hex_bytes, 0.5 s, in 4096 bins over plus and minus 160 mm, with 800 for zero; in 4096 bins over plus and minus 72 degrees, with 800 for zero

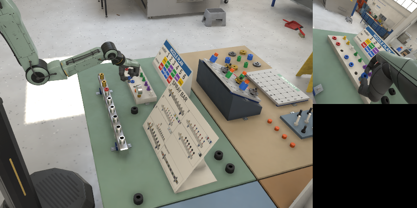R -122 867 1342, 4 100 2, 72 -4 69, 7, tips 23 37 128, 24 73 130, 8 54 76, -14 51 67. Base. Camera 977, 2 61 79, 100 -3 0

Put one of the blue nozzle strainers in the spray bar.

66632A5FB80281B74CFFF800800800800800800800800800800800800800800800
